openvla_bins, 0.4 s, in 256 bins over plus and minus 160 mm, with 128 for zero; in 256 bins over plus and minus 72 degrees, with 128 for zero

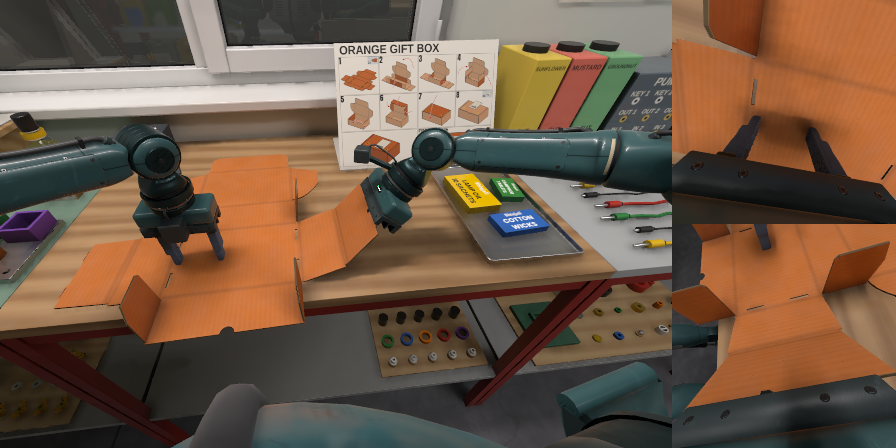R 25 18 540, -62 63 46, -14 -67 73, 0. L -251 56 525, 0 73 68, 99 -9 11, 64. Base. Camera 1211, 0 -74 -68

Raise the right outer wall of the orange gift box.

91 110 106 131 143 112 1 128 128 128 128 128 128 150 128 128 128
